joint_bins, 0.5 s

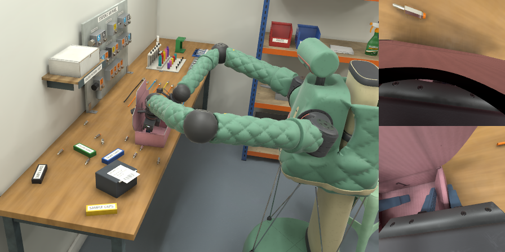R joints 98 40 -101 116 -127 75 -94, 803 -87 32, 64 0 -77, -2 -100 -2, 28. L joints 108 33 -113 103 99 -53 65, 809 21 17, 20 -32 -93, -6 -95 31, 0. Torso joints 458. Base. Camera 459 1755 990, 8 -88 -46, -99 -12 6

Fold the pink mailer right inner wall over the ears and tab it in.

128 130 127 129 126 129 126 27 128 128 128 128 128 128 128 0 128 128 128 128
